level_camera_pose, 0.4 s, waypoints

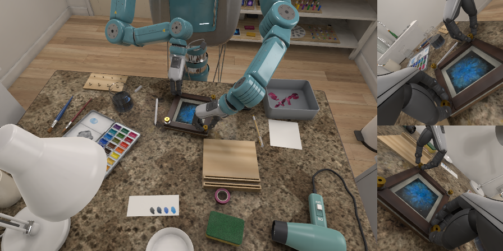R -41 625 649, 0 100 0, -28 0 -96, 9, tips 15 34 125, 25 58 125, 6 58 126. L 58 623 466, 0 100 0, 99 0 -11, 9, tips 16 -34 124, 24 -59 125, 6 -58 125. Base. Camera 672, 0 80 60, 100 0 0
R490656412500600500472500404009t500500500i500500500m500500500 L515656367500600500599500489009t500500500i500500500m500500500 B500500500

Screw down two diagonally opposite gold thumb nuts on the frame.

R490656412500600500499500400015t500497500i500503500m500503500 L515656367501600501599499516015t500503500i500496500m500497500
